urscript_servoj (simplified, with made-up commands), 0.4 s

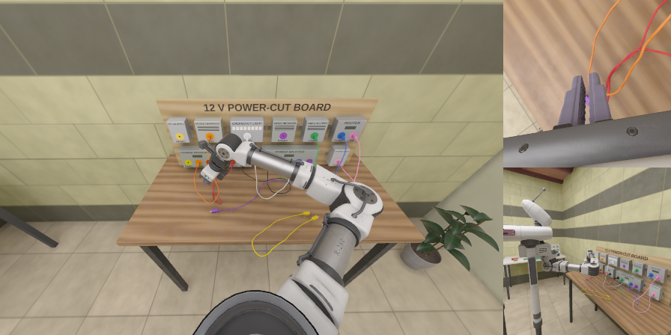R joints 45 87 -82 116 90 -66 2, 715 207 970, 20 51 -84, 93 -36 0, 7. Torso joints 635. Base. Camera 255 5 1435, 76 4 -65, 6 -100 0
servoj([0.7856, 1.5194, -1.4253, 2.0198, 1.5673, -1.1512, 0.0299])
rq_move(240)
set_torso([0.635])
set_base([0.000, 0.000, 0.0000])

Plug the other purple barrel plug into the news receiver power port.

servoj([0.8356, 1.4176, -1.4877, 1.9987, 1.6551, -1.2027, -0.3877])
rq_move(236)
set_torso([0.637])
set_base([0.000, 0.000, -0.0002])
